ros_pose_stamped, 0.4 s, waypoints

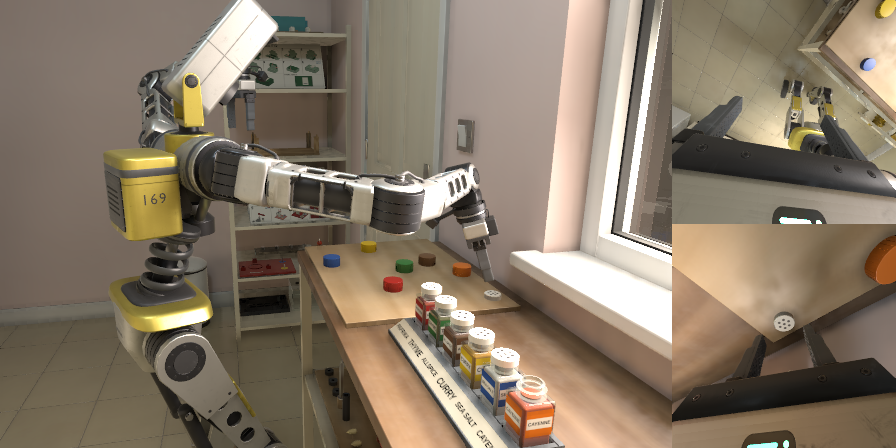R 528 -416 74, 22 -22 -95, 72 69 0, 53. L 280 259 360, 0 0 -100, 0 -100 0, 110. Base. Camera -340 -1083 452, 56 79 -25, 82 -58 0
right_pose: {position: {x: 0.5281, y: -0.4156, z: 0.0741}, orientation: {x: 0.387, y: 0.909, z: -0.060, w: 0.145}}
right_gripper: {position: 0.0533}
left_pose: {position: {x: 0.2802, y: 0.2594, z: 0.3600}, orientation: {x: 1.000, y: 0.000, z: 0.001, w: 0.000}}
left_gripper: {position: 0.1100}
base: {forward: 0.0000, left: 0.0000, turn_left: 0.000}

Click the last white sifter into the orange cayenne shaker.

right_pose: {position: {x: 0.5323, y: -0.4200, z: 0.0587}, orientation: {x: 0.385, y: 0.909, z: -0.059, w: 0.146}}
left_pose: {position: {x: 0.2798, y: 0.2596, z: 0.3605}, orientation: {x: 1.000, y: 0.000, z: 0.000, w: 0.001}}
base: {forward: 0.0000, left: 0.0000, turn_left: 0.001}
